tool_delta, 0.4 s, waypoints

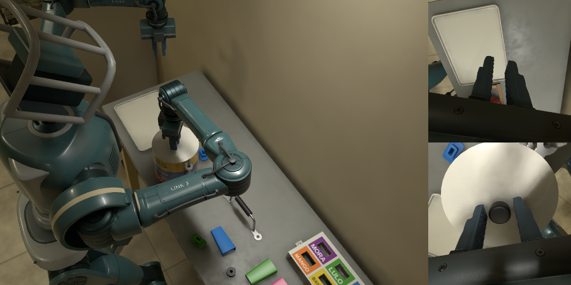R -76 1034 783, 0 100 0, -18 0 -98, 36. L -146 967 1113, 0 100 0, 99 0 14, 16. Base. Camera 1214, 3 80 60, 100 -4 0

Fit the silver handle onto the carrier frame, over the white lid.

R509504468500500506500 L500500500
